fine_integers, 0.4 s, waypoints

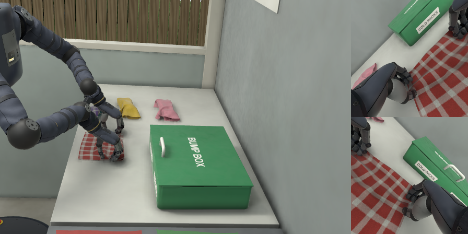R 487 -60 16, -1 0 -100, 98 22 -1, 24, tips 15 26 125, 21 64 125, 4 66 125, -13 62 122, -28 70 110. L 471 152 16, 0 0 -100, -100 5 0, 24, tips 15 -26 125, 21 -66 125, 4 -64 125, -12 -63 122, -27 -69 109. Base. Camera 684 -1540 832, 3 92 -39, 100 0 8
48744,-5996,1551,-19619,-24418,20,2443,1498,2558,12467,2126,6434,12540,426,6567,12488,-1269,6250,12205,-2776,7018,10950,47059,15213,1564,21633,-22767,10,2366,1525,-2639,12458,2096,-6563,12540,407,-6448,12508,-1225,-6265,12206,-2730,-6916,10948,0,0,0

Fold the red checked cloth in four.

49142,-5956,1334,-19639,-24418,29,1116,1491,3305,12416,2126,5670,12548,428,5917,12497,-1264,5288,12112,-2766,6111,10953,47382,15299,1341,21602,-22747,-73,945,1528,-3434,12460,2100,-5773,12539,408,-5661,12514,-1227,-5303,12113,-2736,-5992,10950,1,1,-2
